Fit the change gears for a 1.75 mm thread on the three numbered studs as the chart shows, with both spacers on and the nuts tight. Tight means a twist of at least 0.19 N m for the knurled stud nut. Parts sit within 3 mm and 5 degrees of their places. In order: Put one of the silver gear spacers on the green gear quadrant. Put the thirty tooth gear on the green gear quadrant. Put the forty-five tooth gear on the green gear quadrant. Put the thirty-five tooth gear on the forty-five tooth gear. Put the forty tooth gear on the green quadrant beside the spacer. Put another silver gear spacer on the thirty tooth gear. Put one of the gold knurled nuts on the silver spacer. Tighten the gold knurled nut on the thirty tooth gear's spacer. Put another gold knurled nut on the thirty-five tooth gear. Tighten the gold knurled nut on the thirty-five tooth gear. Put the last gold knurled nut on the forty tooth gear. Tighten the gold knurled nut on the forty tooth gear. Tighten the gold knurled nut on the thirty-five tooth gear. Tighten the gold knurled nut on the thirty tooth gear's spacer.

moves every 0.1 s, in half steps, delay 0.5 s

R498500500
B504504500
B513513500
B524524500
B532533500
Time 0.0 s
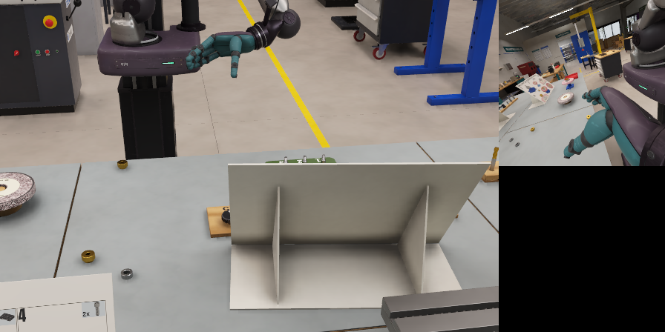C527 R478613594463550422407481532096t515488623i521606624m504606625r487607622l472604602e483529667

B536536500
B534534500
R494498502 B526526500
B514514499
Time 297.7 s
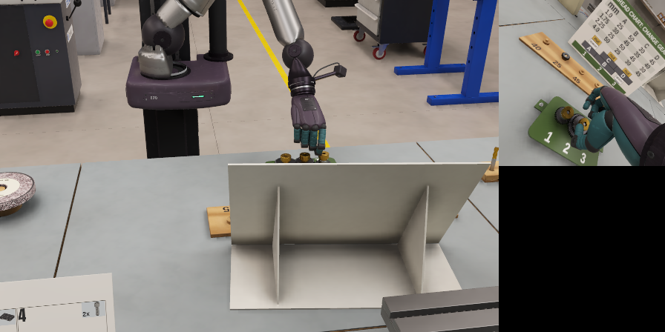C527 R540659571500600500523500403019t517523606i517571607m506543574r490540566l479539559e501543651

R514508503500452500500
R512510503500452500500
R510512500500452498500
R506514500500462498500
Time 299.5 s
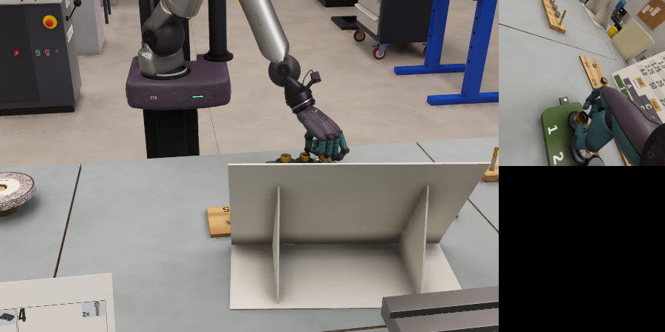C527 R547664572500600500581500441019t517523606i517570607m506543574r490540566l479539559e486539618

Rt502517493i503484493m500500497r500500497l501501497
R500498502t501518492m500500497r500500497
Ri502483492m500500497l500500498
Rm500500497r500500497l500500498
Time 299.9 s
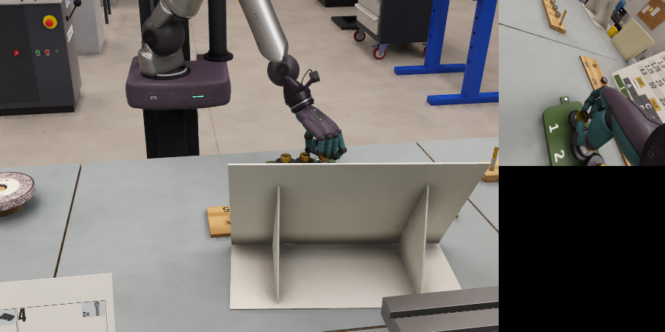C527 R546664572500600500581500441011t517528606i518565607m506543573r490541565l479539559e486538618

R500500502500502500500m500500497l500500498
R498500502500514500500
R498500502500526500500m500500497r500501498l500501498
R498500502500536500500
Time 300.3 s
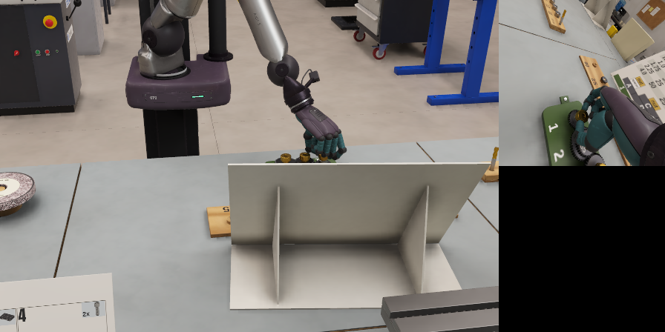C527 R546664572500600500580500441010t518529606i519564607m506544569r490541561l479540555e486538618

R498500500500540500500
R498500500500540500500t504518491m500501499r500501499l500501499
R496500500500538500500
R496500500500538500500
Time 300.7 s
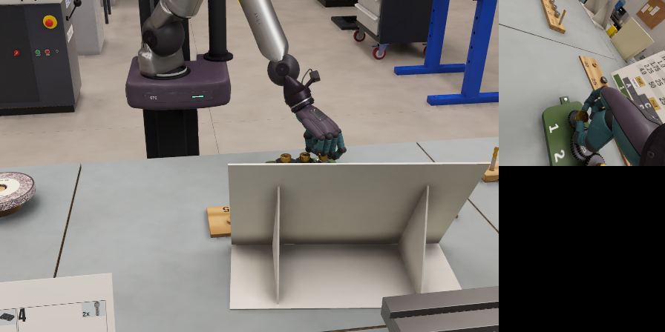C527 R546664572500600500579500439010t517529607i518564607m506544566r490540559l479540553e487538619

R496500500500538500500t507518490r499501499
R496500502500538500500
R496500502500538500500
R496500502500536500500
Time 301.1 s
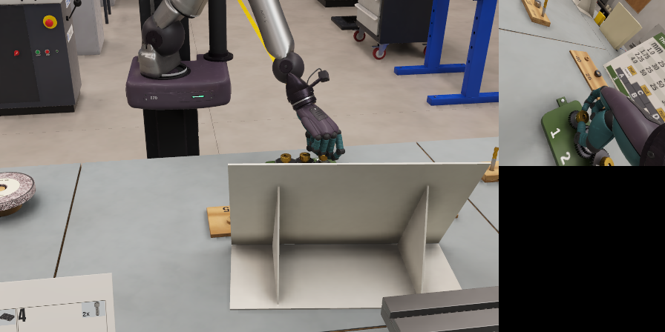C527 R546664573500600500566500425009t514529607i518564607m506544563r490541557l478541551e494540630

R498500502500536500500
R498500502500536500500
R496500502500536500500
R496500502500534500500
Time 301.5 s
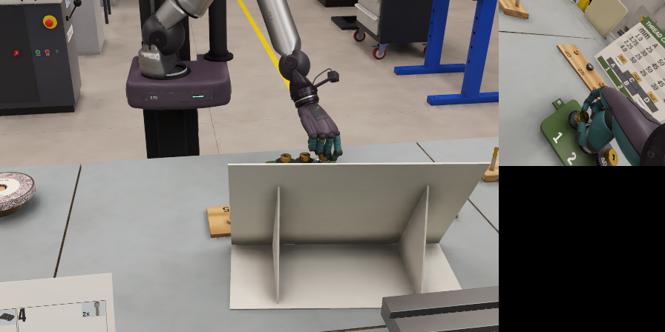C527 R546664573500600500550500414010t514529607i519564607m506545563r490542556l478542551e500543641

R496500502500532502500
R496500502500524502500
Rt509518490i502484491
R496500502500508500500
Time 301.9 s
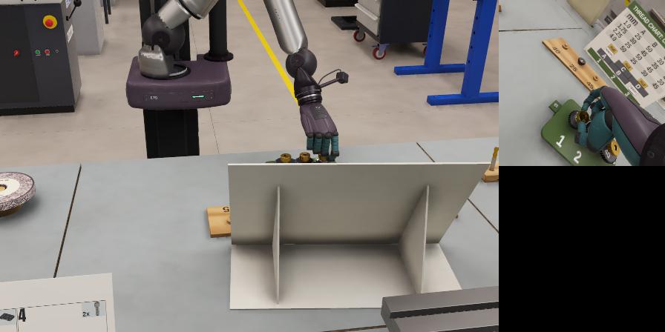C527 R546664573501600500533500406010t513530606i519564608m506545563r490543556l478542551e505547649

hold
hold
hold
Rt505510496i501491496
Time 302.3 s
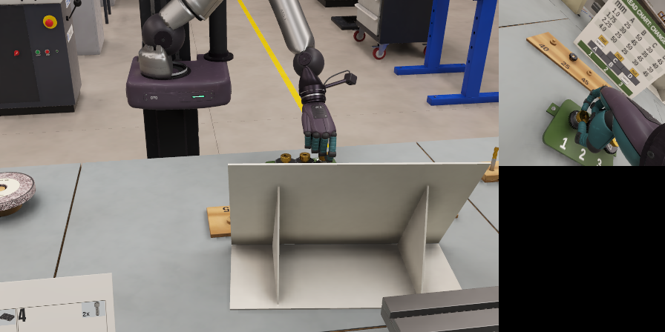C527 R546664573500600500517500401009t513530606i519564608m506545563r490543556l478542551e508551655

Rt499500500i500499500
Rt500498500i500502500
Rt499495500i499504500
Rt501493502i499507500m500499503r500499502l500499501
Rt503494500i499506500m500500506r501497503l500500503
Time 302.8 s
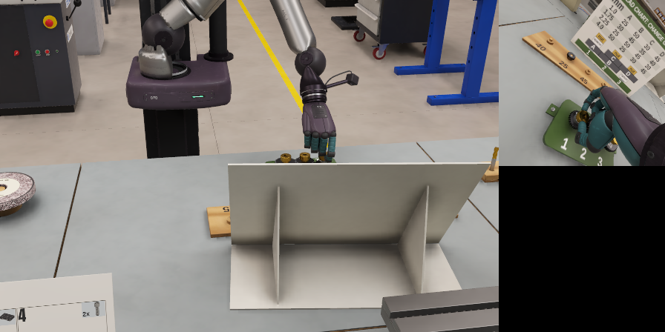C527 R546664573500600500515500401010t513530606i518564608m506545563r490543556l478542551e508551656

Rt503497500i499503500m500498507r500498506l500499504
Rt503500499m500500506r500499504l501498506
Rm500500505r500500503
Rm500501504r500500502l500499502
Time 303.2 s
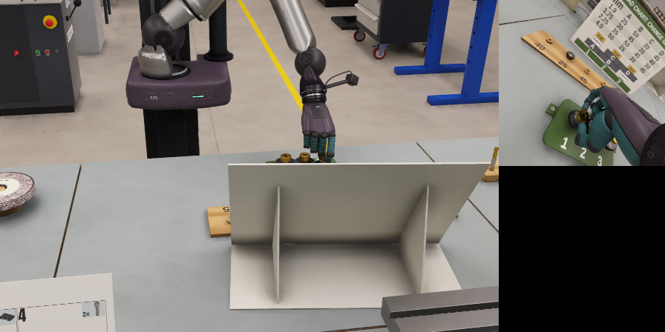C527 R546664573500600500514500401014t512526607i518567608m506545563r490543556l478542551e508552656

Rr500500502l500500502
Rt501500500r500500502
R498498500r500500502
Rr500500502
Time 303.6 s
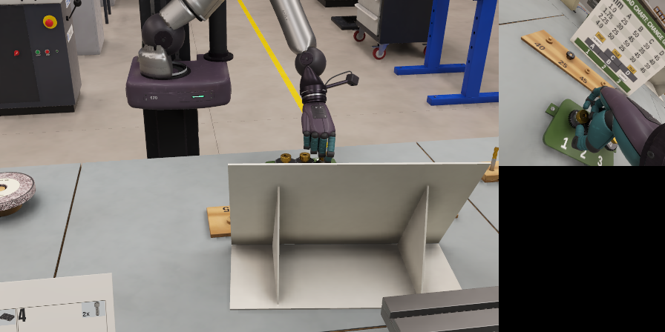C527 R546664573500600500514500401020t516522607i517571608m506543571r490540561l478540556e508552656

Rr500500502
hold
R498488500
R498470500
R498452500498494498500t498490504i498511506
R498440498492480496500t497486509i498513509
R496434496486468493500t498488508
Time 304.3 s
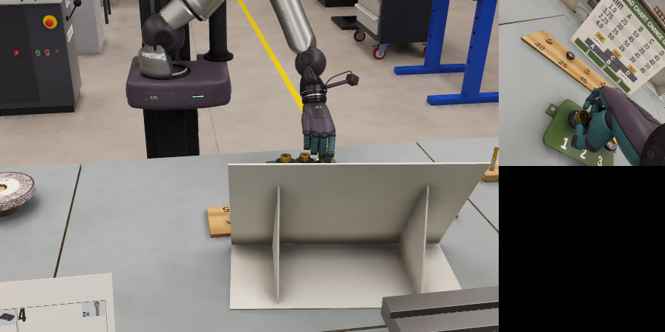C527 R546664573500600500514500401020t517523607i517571608m506544574r490540565l478540559e508552656

R496432494482460491500
R496432494482456489500t499498501
R498432494482454489500t499500500
R496432492482454489500t501500500
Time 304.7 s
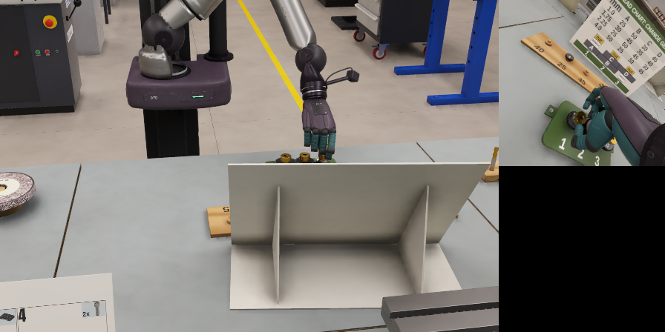C527 R546661573500600500514500401022t517521608i516573609m506544574r490540566l478540559e507549657

R496434492482456489500t501500500
R496434492482456489500
R496434494482456489500
R496432492482456489500e426460456
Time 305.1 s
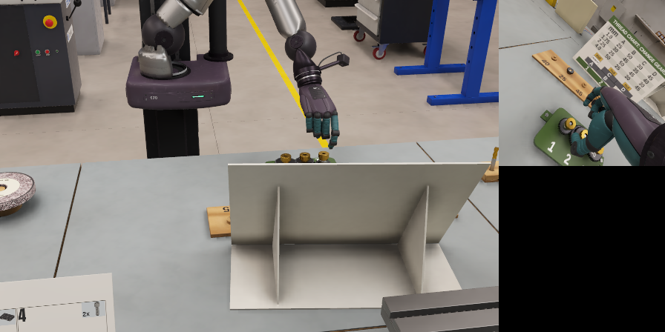C527 R546650571505600492533491406040t514509615i515584617m506544574r490540566l478540559e499542657

R496432492481456489500e424464456
R496444494484462491500e436472463
R496462498
hold
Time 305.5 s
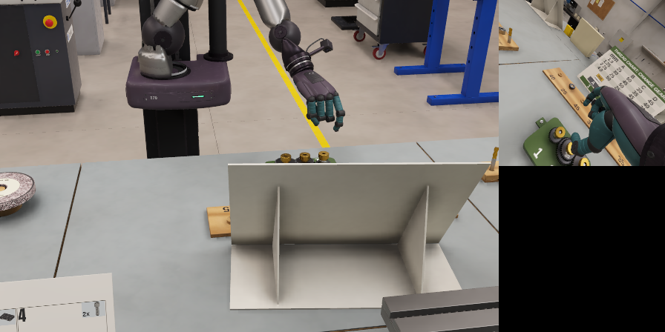C527 R546640570514598485554480418040t515509615i515584617m506544574r490540566l478540559e488533652

hold
hold
hold
hold
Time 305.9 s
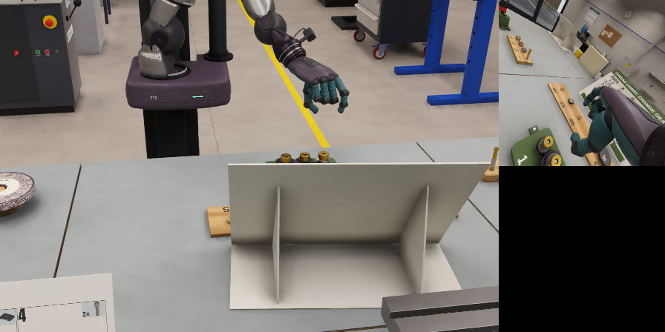C527 R546630568523595480570470435040t515509615i515584617m506544574r490540566l478540559e476527645

hold
hold
hold
hold
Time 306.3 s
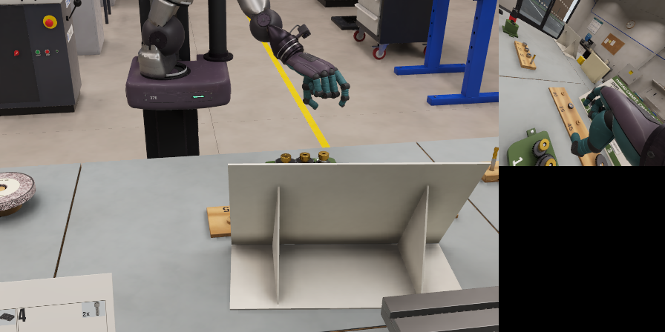C527 R547627568525595480573468439040t515509615i515584617m506544574r490540566l478540559e473526644

hold
hold
hold
hold
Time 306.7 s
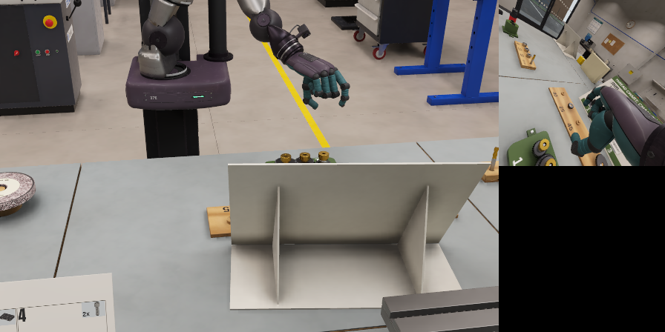C527 R547627568525595480573468439040t515509615i515584617m506544574r490540566l478540559e473526644

hold
hold
hold
hold
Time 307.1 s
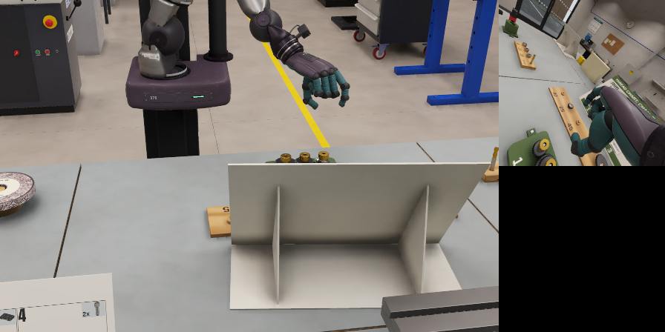C527 R547627568525595480573468439040t515509615i515584617m506544574r490540566l478540559e473526644

done
